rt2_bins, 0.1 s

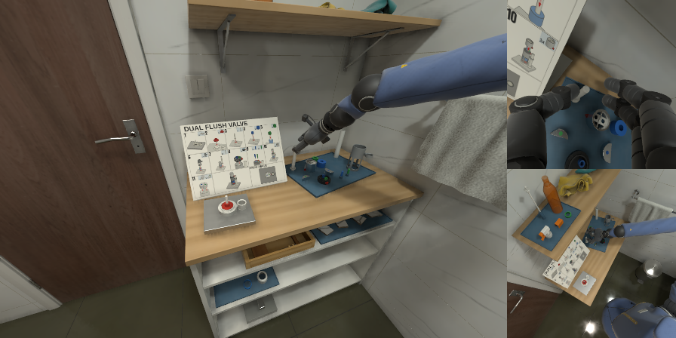R 893 16 158, 60 44 -67, 78 -50 37, 36, tips 0 -30 176, 15 29 178, -15 29 178. Base. Head 16 31. Camera 142 21 460, 83 24 -51, 27 -96 0

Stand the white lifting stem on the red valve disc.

0 130 130 121 128 128 128 194 128 128 128 128 128 128 128 127 128 128 128 128 128 128
